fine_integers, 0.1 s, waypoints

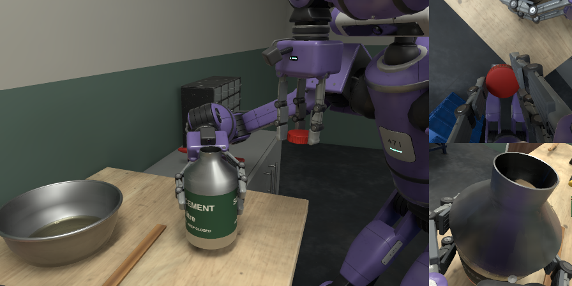R 596 14 108, 29 86 -42, 95 -32 0, 101. L 421 51 238, 0 0 -100, 23 -97 0, 40. Camera 815 529 411, -38 -87 -31, -91 40 -1
59569,1369,10786,-18090,-12937,-11556,10057,42090,5058,23836,-31197,-3680,29,4043

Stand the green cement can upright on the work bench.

59533,1294,8502,-18125,-12926,-11513,9084,42088,5048,23839,-31175,-3643,62,3098
